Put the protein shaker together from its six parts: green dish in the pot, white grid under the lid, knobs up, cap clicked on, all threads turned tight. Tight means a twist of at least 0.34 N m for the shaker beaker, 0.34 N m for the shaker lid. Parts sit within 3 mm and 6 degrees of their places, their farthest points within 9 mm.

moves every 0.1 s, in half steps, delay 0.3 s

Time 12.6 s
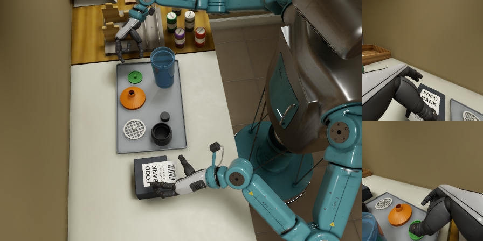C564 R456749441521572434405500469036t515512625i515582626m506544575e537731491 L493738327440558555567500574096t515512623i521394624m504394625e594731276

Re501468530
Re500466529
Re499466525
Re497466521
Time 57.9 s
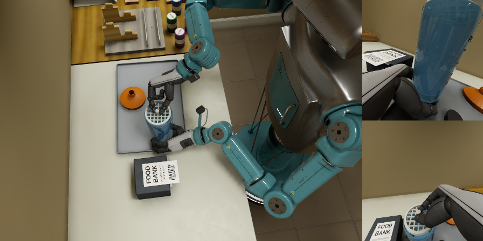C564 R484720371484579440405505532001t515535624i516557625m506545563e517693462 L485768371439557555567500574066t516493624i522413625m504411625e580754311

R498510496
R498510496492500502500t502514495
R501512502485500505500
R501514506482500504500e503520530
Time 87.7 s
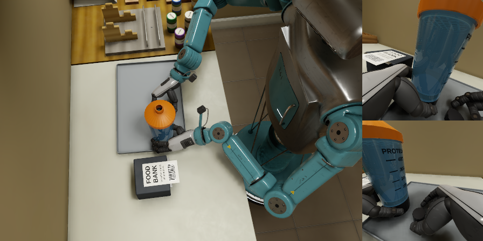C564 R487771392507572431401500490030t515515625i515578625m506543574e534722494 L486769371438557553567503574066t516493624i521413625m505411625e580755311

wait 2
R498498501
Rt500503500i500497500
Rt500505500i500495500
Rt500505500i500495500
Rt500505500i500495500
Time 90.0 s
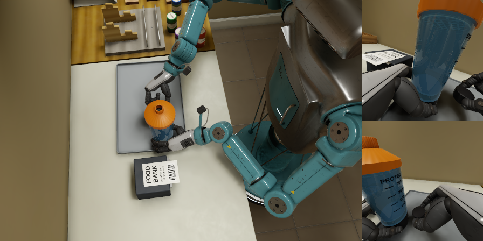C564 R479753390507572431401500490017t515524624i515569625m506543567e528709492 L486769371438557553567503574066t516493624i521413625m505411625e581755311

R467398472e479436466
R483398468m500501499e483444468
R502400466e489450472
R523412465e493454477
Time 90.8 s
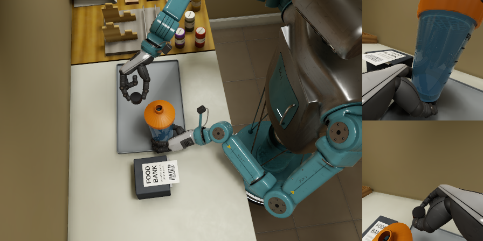C564 R470712378507573431401500490017t515524624i515569625m506544563e521685480 L486769371438557553567503574066t516493624i521413625m505411625e581755311

R548510484
R531528490
R515534495e499512503
R505524497
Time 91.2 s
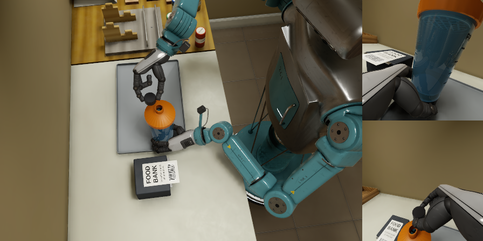C564 R482706373506573431400500490017t515524624i515569625m506544563e521683479 L486769371438557553567503574066t516493624i521413625m505411625e580755311

hold
hold
hold
hold
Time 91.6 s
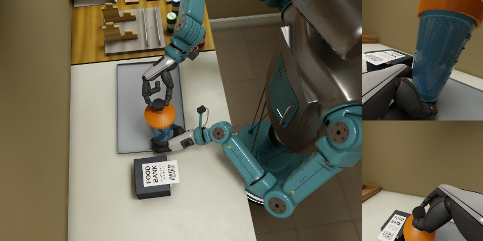C564 R485711372507572431401500490017t515524624i515569625m506544563e520685479 L486769371438557553567503574066t516493624i521413625m505411625e580755311

hold
R500504500
R502506499
R501510497
R499514498
R500518500
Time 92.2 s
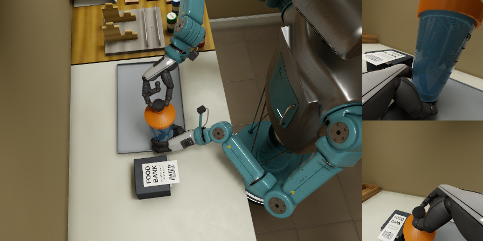C564 R485712372507572431401500490017t515524624i515569625m506544563e520686479 L486769371438557553567503574066t516493624i521413625m505411625e580755311

R500516500
R500510500
hold
hold
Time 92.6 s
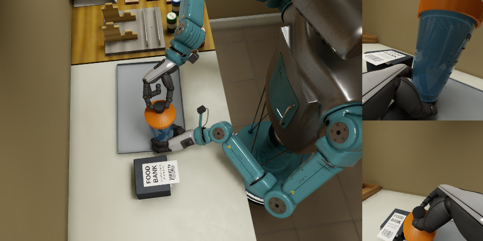C564 R486715372507573431401500490017t515524624i515569625m506544563e520688479 L486769371438557553567503574066t516493624i521413625m505411625e580755311

Rt501509498i501490498
Rt500503499i500497499 Lt503456490i499528496m499515499
Rt500499500i500501500
Rt500499500i500501500
Rt500498500i500502500
Rt500498500i500502500
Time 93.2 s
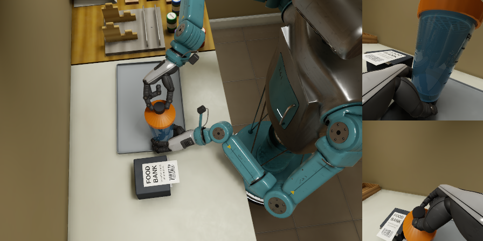C564 R486716372507572431401500490019t515523624i515570625m506544563e520688479 L486769371438557553567503574066t516493624i522413625m505411625e580755311

Rt500494500i500506500m500500502
Rt500495500m500499506
Rm500498507
Rm500499507
Rm500500505
R498492501m500501504
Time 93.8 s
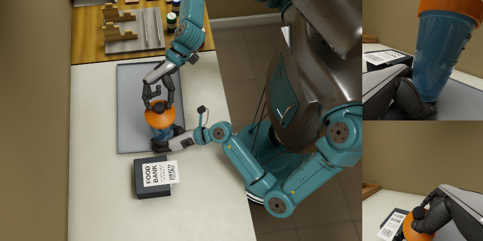C564 R486716372507573431401500490027t515518624i515576625m506544567e520688479 L486769371438557553567503574066t516493624i522413625m505411625e580755311

R498484501
R501478502
R505478502
R517482503
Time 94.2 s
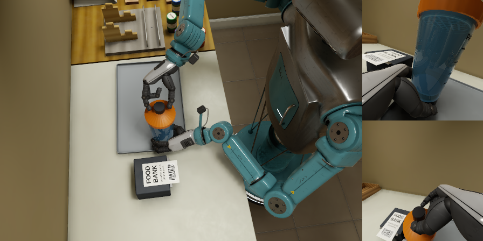C564 R485714372507572431401500490028t515517624i515577625m506543573e520687479 L486769371438557553567503574066t516493624i522413625m505411625e580755311

R526490503
R530498503e503490507
R527504505
R517508503
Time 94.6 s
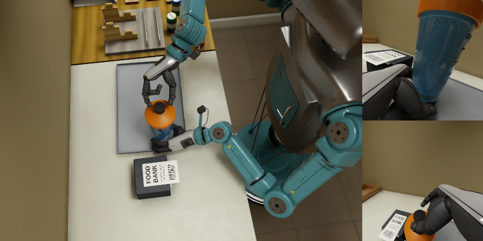C564 R488710372507573431401500490028t515517624i515577625m506544574e521685480 L486769371438557553567503574066t516493624i522413625m505411625e580755311

R507512501
R502516499
R502522499
R500530500501500497500
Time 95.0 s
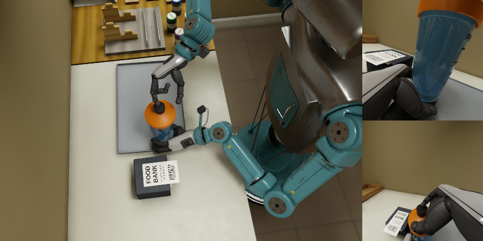C564 R493711373507572431400500490028t515517624i515577625m506544574e521685481 L486769371438557553567503574066t516493624i522413625m505411625e580755311

R499536498
R501538497i498501500
R501542497
Ri496502500
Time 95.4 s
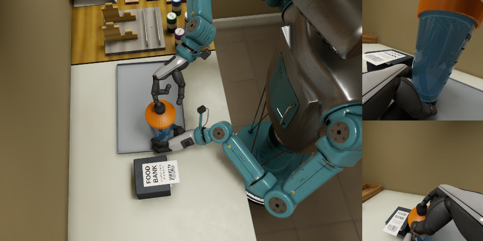C564 R493712373505572430401497490028t515517624i517576625m506544574e521687482 L486769371438557553567503574066t515493624i522413625m504411625e580755311

R500536496i495502501
R500520496i494502501
R500502496i494502501
R500492496
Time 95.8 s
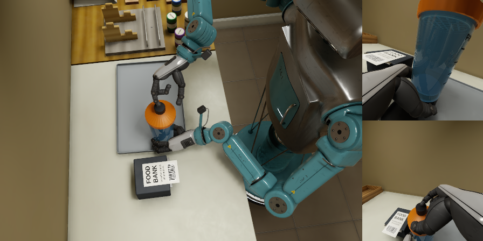C564 R493713373504571429401495490028t515517624i519576625m506544574e521688482 L486769371438557553567503574066t515492624i522413625m504411625e580755311

R494484496i496502500
R480486496e499484494
R469492495i501500500e498488492
R466504494i502499500 Lt505456490i498528496
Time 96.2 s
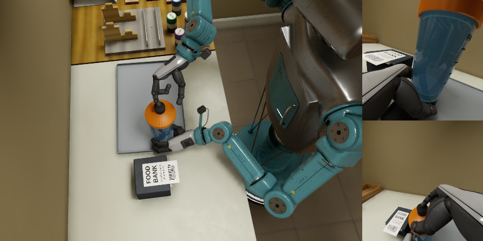C564 R493711373506572431401499490029t515517624i513577626m506544574e521685481 L486769371438557554567503574066t515493624i522413625m505411625e580755311

R470510497
R482518500
R496524500
R500526500
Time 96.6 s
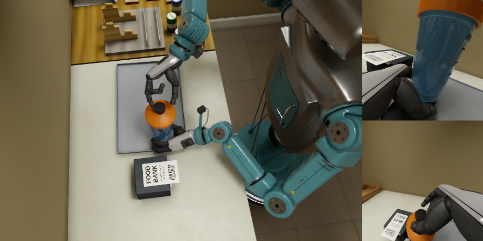C564 R487710372507573432401500490029t515517624i515578626m506544574e521685479 L486769371438557553567503574066t516493624i522413625m504411625e580755311

R500522500
R498514501
hold
hold
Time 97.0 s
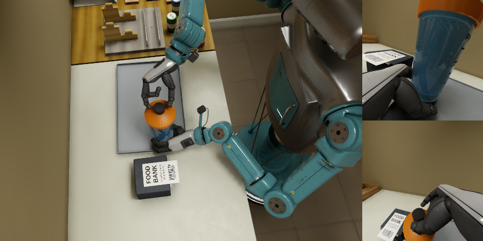C564 R485715372507573431401500490029t515517624i515577626m506544574e520688479 L486769371438557553567503574066t516493624i521413625m504411625e580755311

hold
Rt500505500i500494499 Lt502477498i499515500m500508500
Rt500511500i500488499 Lt499500500i500501500m500501500
Rt500508500i500491500 Lt500501500i500499500m500499500
Rt501509499i501491499m500500499 Lt500501500i500498500m500498500
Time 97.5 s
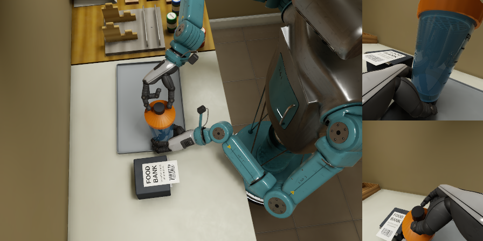C564 R485716372507572431401500490027t515517624i515576626m506544574e520688479 L486769371438557553567503574066t516493624i521413625m504411625e580755311

Rt502521494i503480494m500500497 Lt500501500i500498500m500498500
Rt503535486i505467485 Lt500501500i500498500m500497500
Rt504537485i506465484m500500497 Lt500509499i499492500m500492500
Rt504538483i505463482m500500497 Lt500512500i499491501m500487500
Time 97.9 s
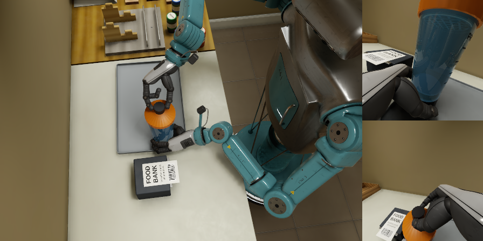C564 R485716372507572431401500490017t515524624i516568625m506544573e520688479 L486769371438557554567503574072t516496624i522410625m504408625e580755311

Rt505538484m500500497 Lt500510500i500489500m500490500
Rm500500497 Lt500504501i500496500m500496500
Rm500500497 Li500501500m500502500
Rt505536485i505464484m500500497 Lt500498500i500502500m500504500
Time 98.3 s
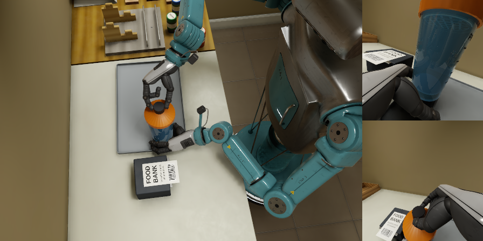C564 R485716372507572431401500490015t515526624i516568625m506544569e520688479 L486769371438557554567503574094t516507624i521399626m504397626e580755311

Rt505535486i505466485m500500497
Rt504534487i504467486m500500497
R500496500t504532488i505468487m500501498
R500490500t504531488i505470488m500501498 L500496500
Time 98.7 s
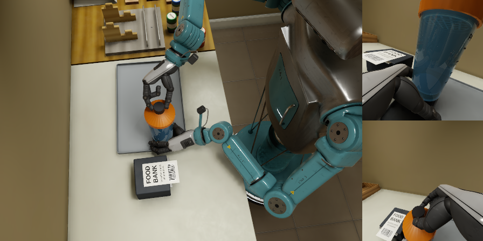C564 R485716372507572431401500490015t515526624i515568625m506544565e520688479 L486769371438557554567503574091t516506625i521400626m504400626e580755311

R500486500t504531489
R502490499
Rt504530489i505471489
R500498500
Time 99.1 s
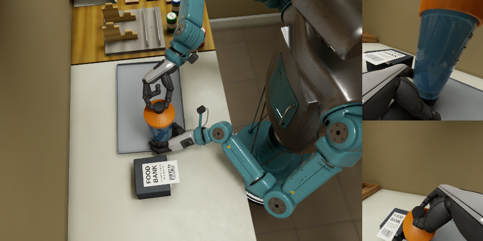C564 R485715372507572431401500490016t515525624i515568625m506545563e520687479 L486768371438557554567503574091t516506624i521400625m504400626e580755311

Rt503529490i505472490
hold
hold
hold
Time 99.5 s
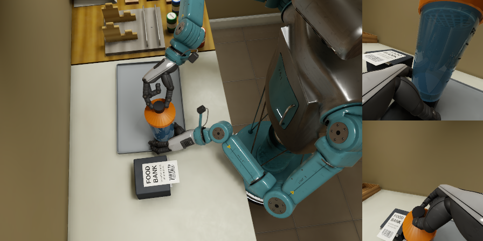C564 R485714372507572431401500490016t515525624i515568625m506545563e520687479 L486768371438557554567503574091t516506624i521400625m504400626e580755311

hold
hold
hold
Ri505471489
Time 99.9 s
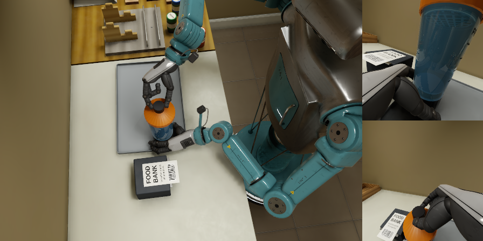C564 R485714372507572431401500490016t515526624i515568625m506545563e520687479 L486768371438557554567503574091t516506624i521400625m504400626e580755311

hold
Rt504530489i503469487
Rt506535486i501464483 Li500501500
Rt508537484i499462481
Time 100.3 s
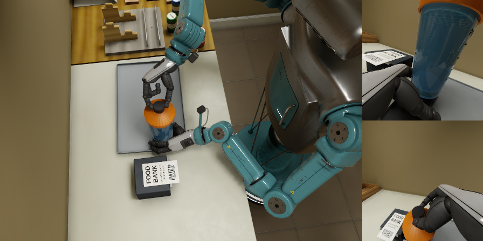C564 R485714372507572431401500490016t514526624i521568626m506545563e520687479 L486768371438557554567503574091t516506624i521400625m504400626e580755311

R500502500t511537484
R500508500t511537484i504463483
R500514500t504524492i504477492
Rt497505499i501496499
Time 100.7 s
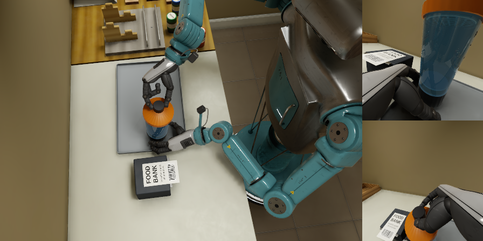C564 R485714372507572431401500490016t515526624i515568625m506545563e520687479 L486768371438557554567503574090t516506624i521401625m504400626e580755311

Rt495500500i500501500
Rt495499500i499501500
Rt497499499i500501500
Rt499498499i500502500
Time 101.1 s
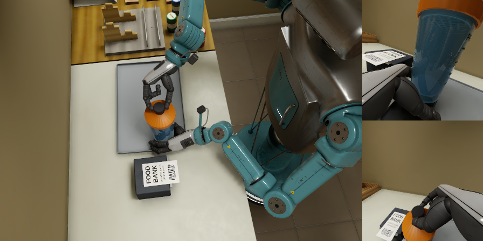C564 R485716372507572431401500490018t515524624i516570625m506545563e520688479 L486768371438557554567503574090t516506624i521401625m504400626e580755311

Rt500492500i500508500m500499503
Rt501490500i499509500m500499506
Rt502491500i499506500
Rt502497500i499501500m500500506
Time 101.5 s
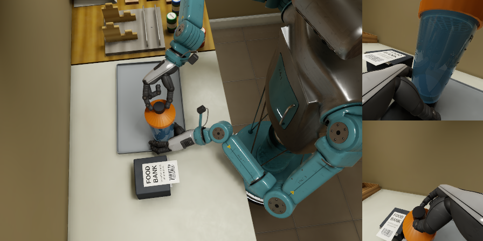C564 R485716372507572431401500490023t513521624i516573625m506545563e520688479 L486769371438557554567503574090t516506624i521401625m504400626e580755311

R500494500t502501501m500500506
R500482500m500500505
R500472504503500501500e503474501 L503492496
R497474517507500501500t500501500 L513474489
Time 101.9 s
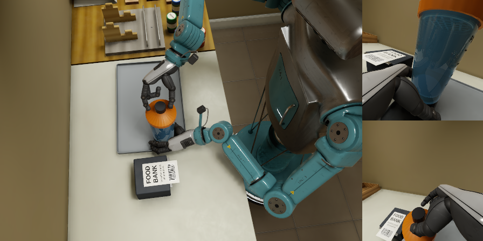C564 R485716372507572431401500490033t515513624i515578625m506544571e520688479 L486769371438557554567503574090t516506624i521401625m504400626e580755311

R494480534512500501500m500500501 L522458481
R491488551518500500500 L525452479e503488470
R492490557521500501500 L525450477
R493494550519500502500 L525454477497500499500
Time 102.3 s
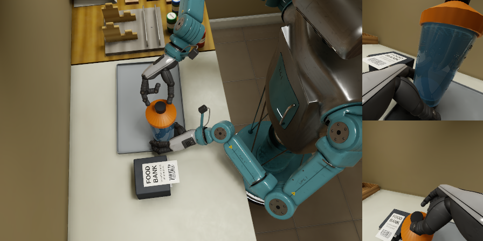C564 R485711376507576435400500490031t515515625i515578625m506544574e521683481 L488764369438557554567503574090t516506624i521401625m504400626e581754308

R496496533512500501500 L525458473496500497500
R498498514 L529460455494500492500
R500500504 L535464439490500489500e509466445
L539466428488500488500e514458436
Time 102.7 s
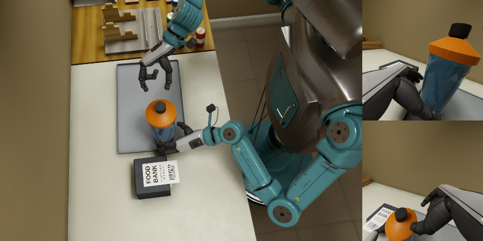C564 R483710386506583445400500490031t515515625i515578625m506544574e524679486 L494754364439559553567503574090t516506624i521401625m504400626e582751302

L539470428488500488500e517458439
L531478441490500489500e519466451
L519486462494500492500e514476469
L509494482
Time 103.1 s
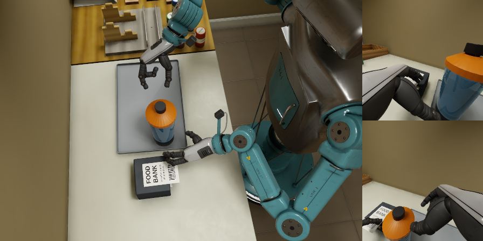C564 R483710387506583445400500490031t515515625i515578625m506544574e524680486 L502747349444567548567503574090t516506624i521401625m504400626e585743290

hold
hold
hold
hold
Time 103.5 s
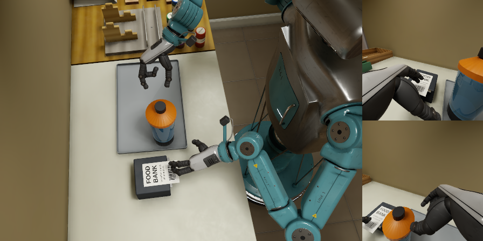C564 R483709387506583445400500490031t515515625i515578625m506544574e524679486 L505745344446571546567503574090t516506624i521401625m504400626e587740286

hold
hold
hold
hold
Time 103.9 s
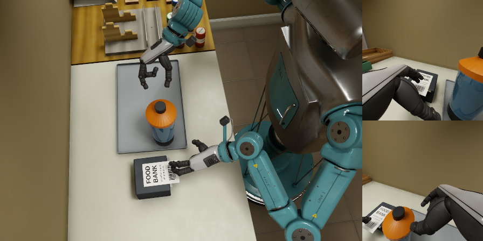C564 R483710387506583445400500490031t515515625i515578625m506544574e524679486 L505745344446571546567503574090t516506624i521401625m504400626e587740286

hold
hold
hold
hold
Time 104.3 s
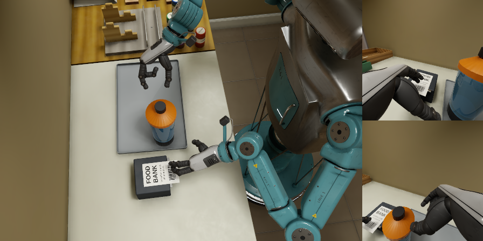C564 R483710387506583445400500490031t515515625i515578625m506544574e524679486 L505745344446571546567503574090t516506624i521401625m504400626e587740286

done
